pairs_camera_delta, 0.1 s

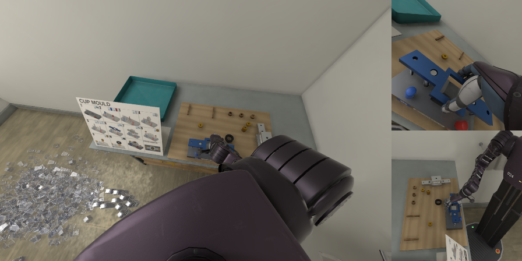R 80 78 684, -8 45 89, 15 -88 46, 73, tips 13 -2 105, 17 83 106, 4 83 105, -10 83 102, -23 80 89. Base. Head -28 62. Camera 749, 0 -47 -88

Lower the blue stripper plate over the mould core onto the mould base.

position x=+0 y=+0 z=+1 grip=-15 thumb thumb_x=-1 thumb_y=+30 thumb_z=-1 index index_x=+0 index_y=-15 index_z=+2 middle middle_x=+0 middle_y=-11 middle_z=+0 ring ring_x=+0 ring_y=-6 ring_z=+0 | base forward=+0 left=+0 turn_left=+0.0
